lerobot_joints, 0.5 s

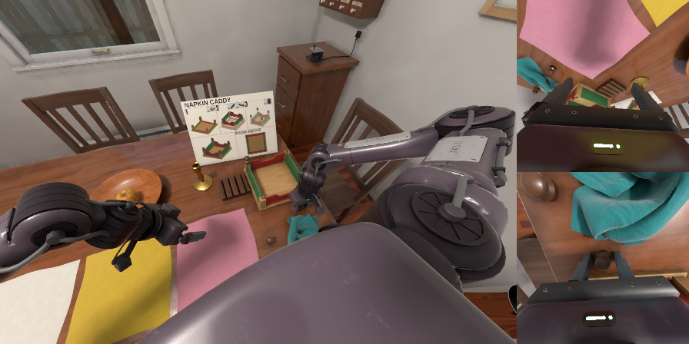R joints 86 86 -124 119 -56 -18 131, 294 -366 14, 0 0 -100, 22 98 0, 44. L joints 74 44 -78 127 -72 -14 100, 388 29 184, 17 -39 -91, 92 39 0, 110. Torso joints 717. Base. Head -33 52. Camera 117 -42 671, 51 -33 -79, -54 -84 0
{"right_j1.pos": 86.0, "right_j2.pos": 85.7, "right_j3.pos": -123.9, "right_j4.pos": 119.2, "right_j5.pos": -55.9, "right_j6.pos": -17.7, "right_j7.pos": 130.9, "right_grip.pos": 40, "left_j1.pos": 74.2, "left_j2.pos": 44.2, "left_j3.pos": -78.3, "left_j4.pos": 126.7, "left_j5.pos": -72.3, "left_j6.pos": -14.3, "left_j7.pos": 99.7, "left_grip.pos": 100, "t1.pos": 717.3, "forward.pos": 0.0, "left.pos": 0.0, "turn_left.pos": 0.0, "pan.pos": -33.0, "tilt.pos": 52.0}

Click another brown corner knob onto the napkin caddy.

{"right_j1.pos": 85.9, "right_j2.pos": 85.9, "right_j3.pos": -123.9, "right_j4.pos": 119.5, "right_j5.pos": -55.7, "right_j6.pos": -18.2, "right_j7.pos": 130.8, "right_grip.pos": 0, "left_j1.pos": 74.2, "left_j2.pos": 44.2, "left_j3.pos": -78.3, "left_j4.pos": 126.7, "left_j5.pos": -72.3, "left_j6.pos": -14.3, "left_j7.pos": 99.8, "left_grip.pos": 100, "t1.pos": 717.3, "forward.pos": 0.0, "left.pos": 0.0, "turn_left.pos": 0.0, "pan.pos": -33.0, "tilt.pos": 52.0}
